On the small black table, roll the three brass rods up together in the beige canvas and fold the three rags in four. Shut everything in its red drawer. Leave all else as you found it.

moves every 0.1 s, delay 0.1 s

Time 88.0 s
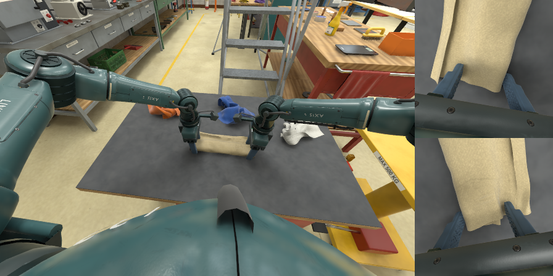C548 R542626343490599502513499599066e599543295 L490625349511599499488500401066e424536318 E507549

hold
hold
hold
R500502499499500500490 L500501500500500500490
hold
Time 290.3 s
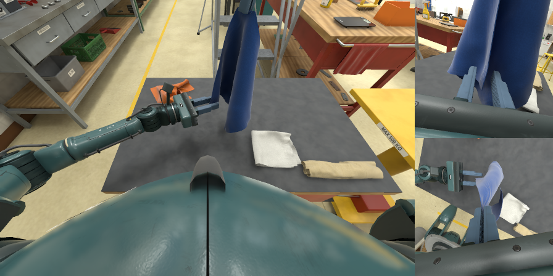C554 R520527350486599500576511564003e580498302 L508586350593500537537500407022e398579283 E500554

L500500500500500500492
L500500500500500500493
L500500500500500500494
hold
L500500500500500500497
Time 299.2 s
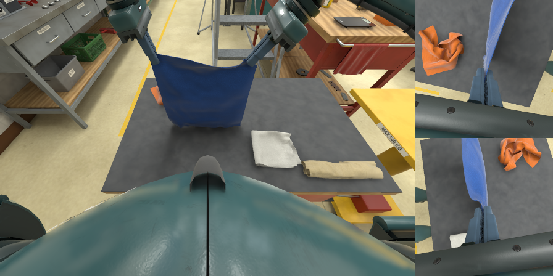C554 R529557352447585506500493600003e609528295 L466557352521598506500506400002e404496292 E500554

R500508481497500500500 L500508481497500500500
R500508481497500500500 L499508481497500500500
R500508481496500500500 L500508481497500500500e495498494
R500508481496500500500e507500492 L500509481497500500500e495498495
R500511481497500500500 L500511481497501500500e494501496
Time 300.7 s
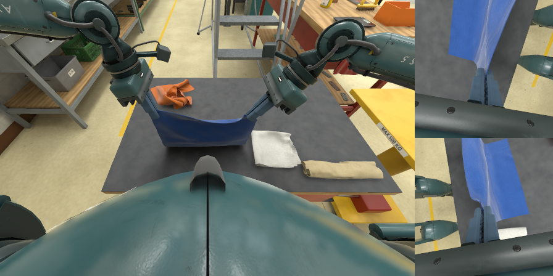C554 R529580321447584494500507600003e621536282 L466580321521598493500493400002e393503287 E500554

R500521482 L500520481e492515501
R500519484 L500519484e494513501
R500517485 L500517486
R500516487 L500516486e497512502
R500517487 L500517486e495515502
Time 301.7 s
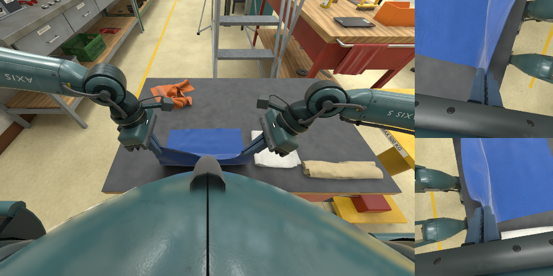C554 R529597306447585493500509600003e624542277 L466597306521597492500492400002e389514289 E500554

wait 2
L500500500
hold
R500500506499501500500 L500500505499501500500
R500500516497503499500 L499500514497501501500
R500500524495504498500 L499500521496500502500
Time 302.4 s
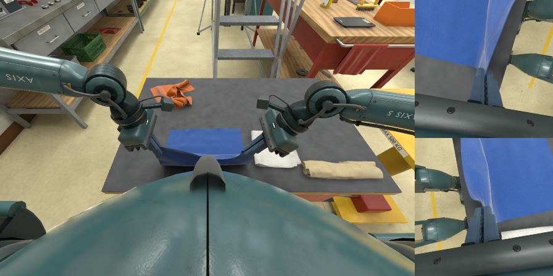C554 R529597307447585493501509600003e624542277 L466597307521597491500491400002e389514289 E500554

R500500527495504497500 L500500524497500503500
R500502525494505496500e488496518 L500503523496500503500
R500507523492507496500 L499507521495500502500
R500510523490508496500 L499510521494500501500
R500512523490508495500 L500512521494500501500
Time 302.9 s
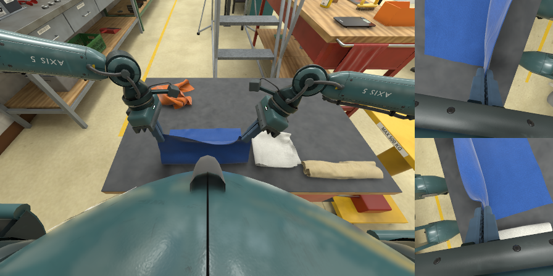C554 R529599321452587487513522597003e616542288 L465599320516597482500482402002e397517297 E500554

R500512523490508495500 L500512521494500502500
R500512523490509495500 L500512521494499502500e518508514
R500513521491509495500 L500513519494499502500
R500515519491508495500 L500515517494500502500
R499516518491508495500 L499517516494500502500
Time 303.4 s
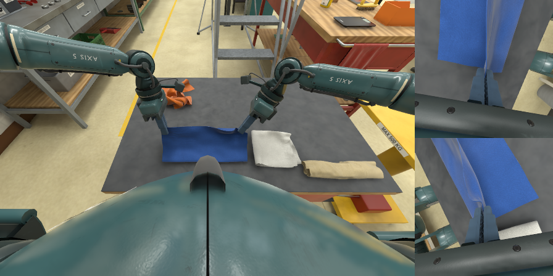C554 R529605332457587478529536589003e608543296 L466605330514595472502471404002e404522303 E500554

R499517517492508494500 L499517516494500502500
R500517516492509494500 L500517516494500502500
R500517516491509494500 L500517516495500502500
R500516514492507495500 L500516513496500501500
R499514510495505496500 L500514509496500501500
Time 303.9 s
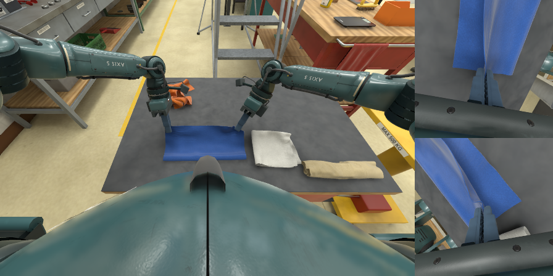C554 R528615343462587469548547574003e594548304 L465615340510591460503460408002e416533310 E500554

R500513506497504496500 L500512506497500501500
R501513505497503496500 L500512505498500501500
R500510504497502497500 L500510504499500501500
hold
hold
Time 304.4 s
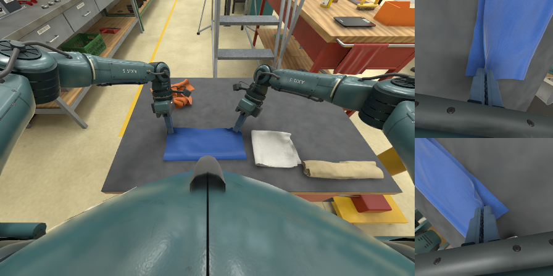C554 R529621345466587465555549568003e589551306 L466621343509589456503456410002e421538312 E500554

hold
hold
R501500502502500498507 L500500502502500500510
R502500503504500496515 L500499503504500500515
R502499503505500495500 L499498503504500500500
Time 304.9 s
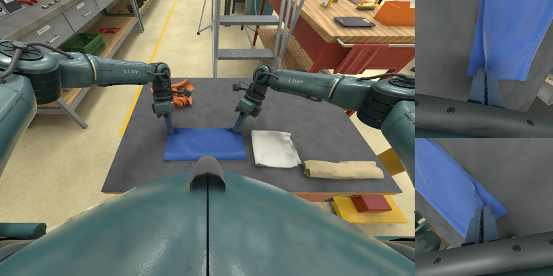C554 R529621346467588466556547568006e589550307 L466621343509590458503457410002e421538312 E500554

R503499502505500495511 L500499503504500500515
R503500502505500495500 L500499504505500500500
R503500503505500495500 L500499505505500500500
R505499506506501494500 L500499509508500500500
R508500508507502493500 L500499513512500500500
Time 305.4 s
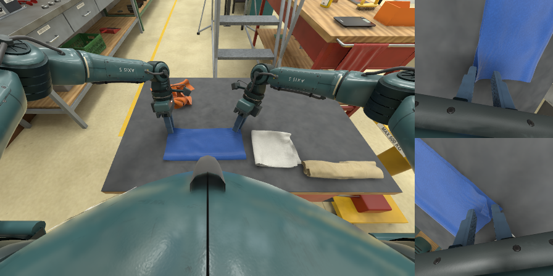C554 R530621347475593475559535572026e590547307 L466620345509593466503465406026e419536311 E500554

R509500508508502493500 L499498516514500500500
R509500509508502493500e501489501 L499497516514500500500
R509501509508502492500 L497492511512500499500
R508499509507502492500 L495485506510500497500e484482492
R504492505506505493500 L493482504509500496500
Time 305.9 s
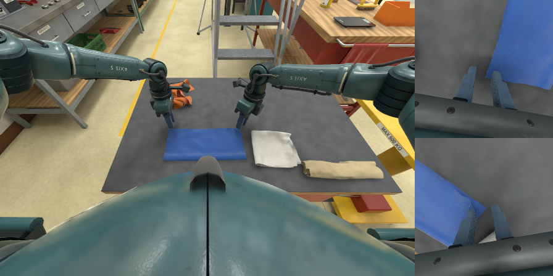C554 R535621352488599489566516574026e591542307 L465619352509599488503488401026e414530309 E500554

R500483501505507494500 L492480503509500496505
R498480499504509494500 L484477498506501494500
R496479499504509494505 L474472493505501492508
R486478494503510496500 L469470490504502491500
R476478489503511499506 L470471490504502491505
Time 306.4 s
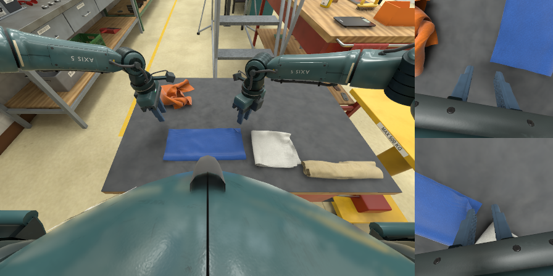C554 R534612353500600501577500564031e590533308 L455605352521598504502503400035e395522296 E500554

R472478486503511500500 L470471490503502491500
R473479487503511500500 L471472491503502491500
R483486492502507500500 L482482494
R494496497
R500500500 L501500500500500500500
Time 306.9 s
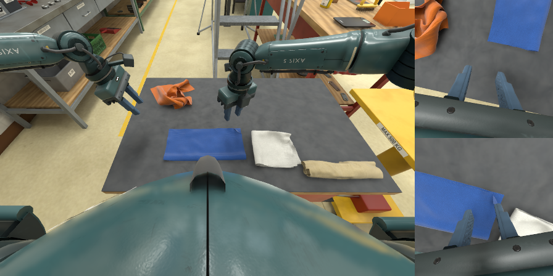C554 R523602348501600506587496550036e586528310 L443592348534594508500509400040e382522284 E500554

hold
L499500500
R500502499 L499500500
R499510494499496500500 L496498499499500498500
R497519489498492500500 L492496497499500495500
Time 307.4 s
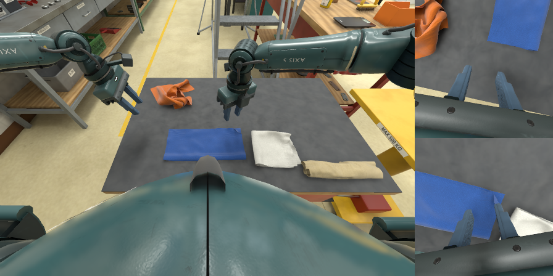C554 R523602347500600506587497550036e586528309 L442592348534594508500509400040e382522283 E500554

R496523486498491500500 L489495497499500493500
R496524486498491500500 L489495497499501493500
R497523486497491500500 L490495497499501494500
R497522487497491500500 L490495497499500494500
R498519492 L489495497499500494500
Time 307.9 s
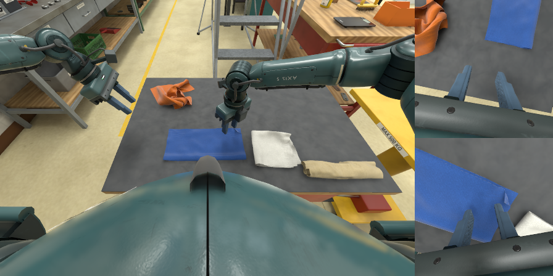C554 R521614340500600501578499563036e585534310 L437590346545589506500507400040e378525278 E500554

R500515497500498500500 L489495497499500494500
R501513500 L490495497499500494500
R501512502e497503501 L490495496499501493500
R505507506 L490495497499501493500
R509502510 L490495497499500494500
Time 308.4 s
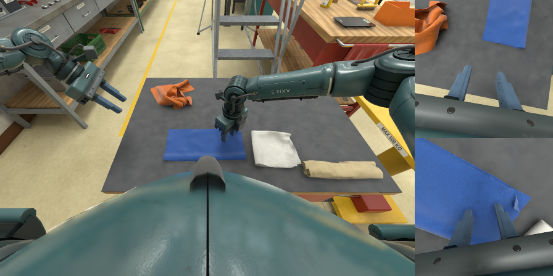C554 R521623338500600500574500567036e584539310 L431587344555583505500505400040e374528273 E500554

R511500511 L490495497498500494500
R511500511 L490495496498501494500
R512500512 L489495497499500494500
R511500511 L490495497499500494500
R507501507 L490495497499500494500
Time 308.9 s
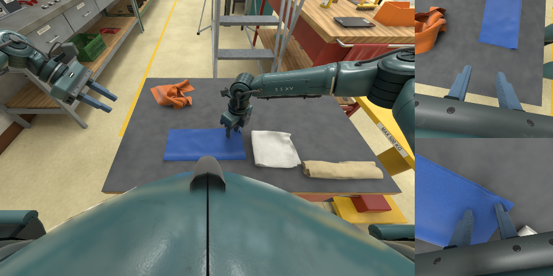C554 R526623344500600500574500567036e586539309 L426584343564576502500503400040e372530269 E500554

L490496497499500494500
R499493500 L489495497499501493500
R497482499 L490495497499501493500
R496476499 L490495496499500494500
R496478499 L491495497499500495500
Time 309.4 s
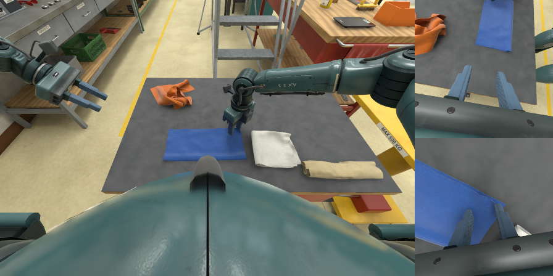C554 R527618346500600500574500567036e587536309 L420581341574567500500501400040e371532266 E500554

R497487499 L494497498
R499495500 L498499499500500499500
L500500500500500499500
hold
hold
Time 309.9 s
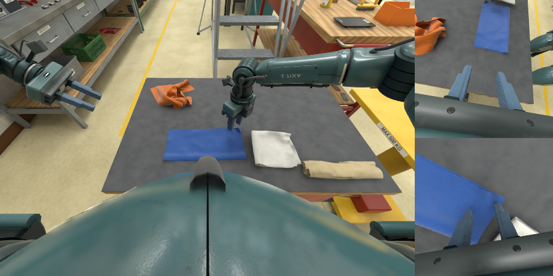C554 R526614346500600500574500567036e587534309 L417580340577564500500500400040e371532266 E500554

R484498496501505500500
R468494492501511500500
R460492490501513500500
R461493490502513500500
R462493490502513500500
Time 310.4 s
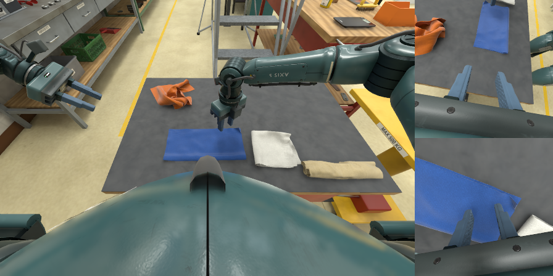C554 R515612343500600502582499557036e580534312 L418580340577564500500500400040e371532266 E500554

R462493491502512501500
R461493491502512501500e468494505
R461494491501513500500 Le501496502
R464500492501512500500
R467507493501511499500
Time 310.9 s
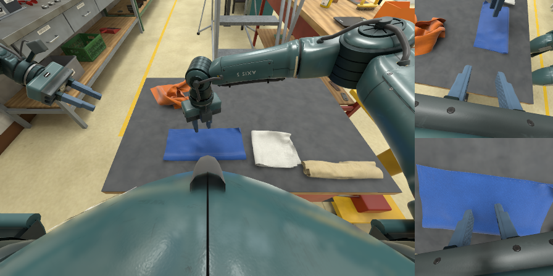C554 R494608338501600505593498536036e563531315 L418580340577564500500500400040e371532266 E500554

R468511494500510498500
R467511494500510498500
R468511494500510499500
R468511494501510499500
R467511495501510498500
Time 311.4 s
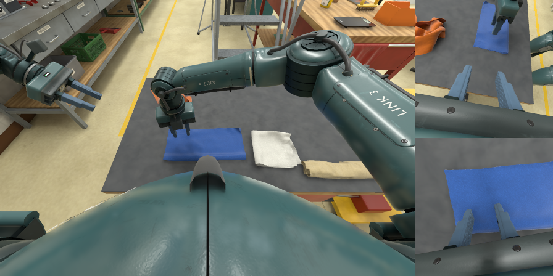C554 R474613334505600505599495514036e539537313 L418580340577564500500500400040e371531266 E500554

R469510495500510498500
R481506496
R494502499501502500500
hold
R500499500
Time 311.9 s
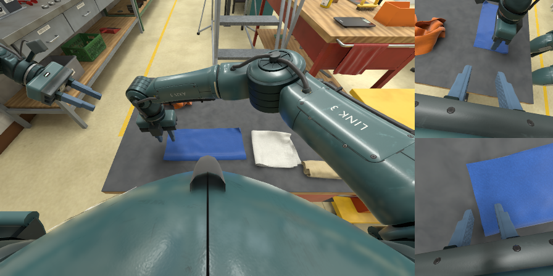C554 R464617332508600505600492503036e529540309 L418580340577564500500500400040e371531266 E500554

R500500500
R501506501498500501500
R502512502497500500500
R502514503496500500500
R502513502
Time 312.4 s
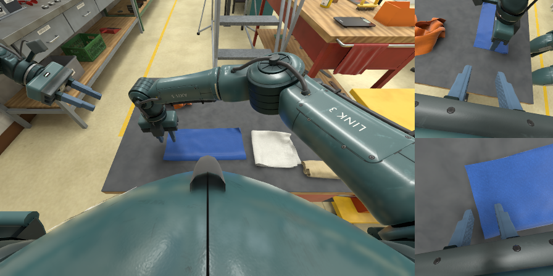C554 R464619333507600504600493503036e529542309 L418580340577564500500500400040e371531266 E500554

R501510501498500500500
R500506500
R500505500
R500505500
R500503500
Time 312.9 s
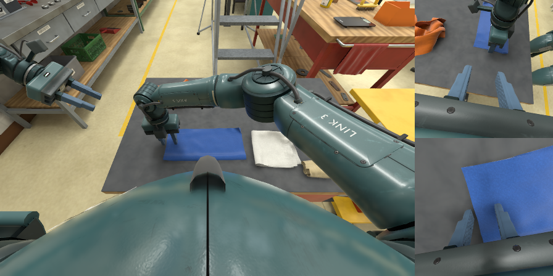C554 R465624333507600500600493503036e528546308 L418580340577564500500500400040e371531266 E500554

hold
hold
R502502500500500500495
R503502500500500500489
R505502500
R505502500500500500490
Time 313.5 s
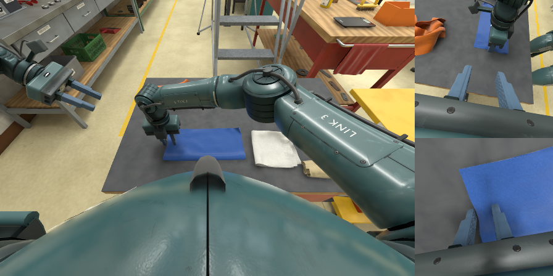C554 R465625333507600500600493503025e529546309 L418580340577564500500500400040e371531266 E500554

R505502500500500499490
R503502500500500500496
R503502500
R505502500500500500493
R505502500500500500494
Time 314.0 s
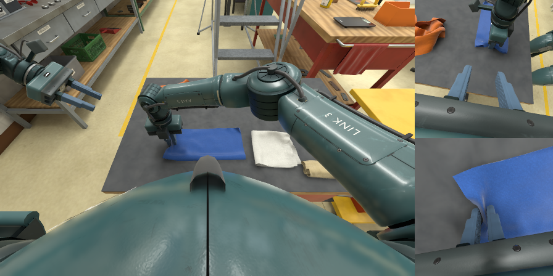C554 R467624334507600501600493503008e531546310 L418580340577564500500500400040e371531266 E500554

R504502500
hold
hold
R501502500499500499490
hold
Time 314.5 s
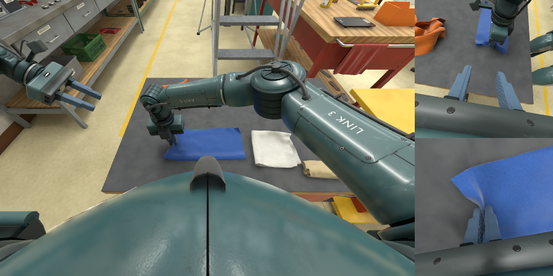C554 R468624333506600501600494504006e532545310 L418580340577564500500500400040e371531266 E500554

R501502500500500500500
hold
hold
R503492500
R505482500500501501500
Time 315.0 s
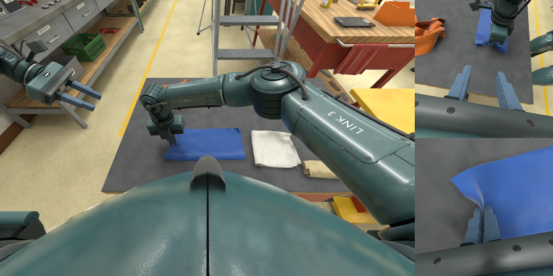C554 R469624333507600500600493504005e533545310 L418580340577564500500500400040e371531266 E500554

R506477501
R507477500500500502500
R511478500500500504500
R515479501500500507500
R517480501499500508500
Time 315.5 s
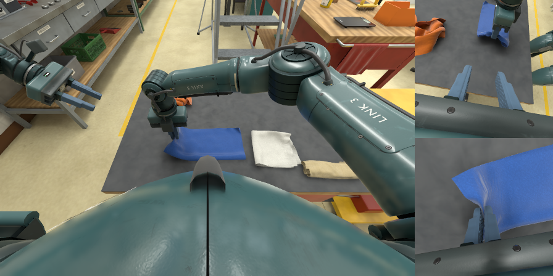C554 R473612333502600501600498503005e544537314 L418580340577564500500500400040e371531266 E500554

R517480501499500509500
R518480500500500509500
R518481501500500509500
R521487501500500511500
R525492501500500514500
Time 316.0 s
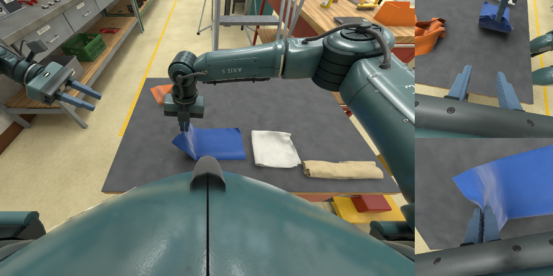C554 R483602334485599501599515503005e565533315 L418579340577564500500500400040e371531266 E500554

R527494501500500515500
R527494501500499515500
R527494501500500515500
R526496501500500516500
R524501501500500516500
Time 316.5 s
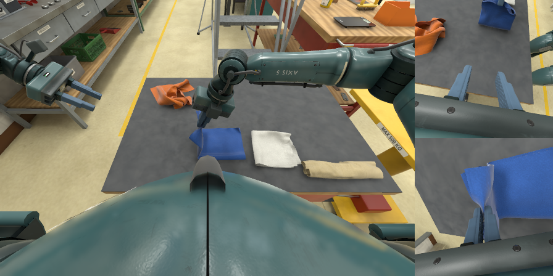C554 R498598334458591501591542503005e593539307 L418580340577564500500500400040e371531266 E500554

R524508501500500517500
R523511502500500517500
R523511502500500517500
R523510501500500517500
R522509501500500516500
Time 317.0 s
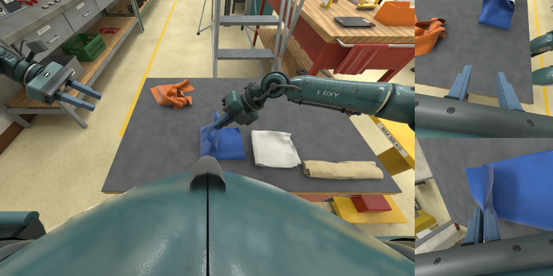C554 R510603335432573500573568503004e611551292 L418580340577564500500500400040e371531266 E500554

R514506501500500510500
hold
hold
hold
R500500500
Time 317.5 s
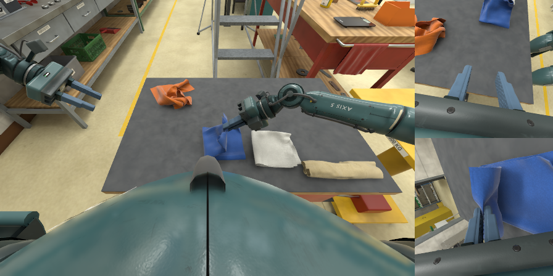C554 R515605335424564500564576503004e614555287 L418580340577564500500500400040e371531266 E500554

hold
hold
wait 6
R504502500500500507500
R509504500500500513500
R512504501500500516500
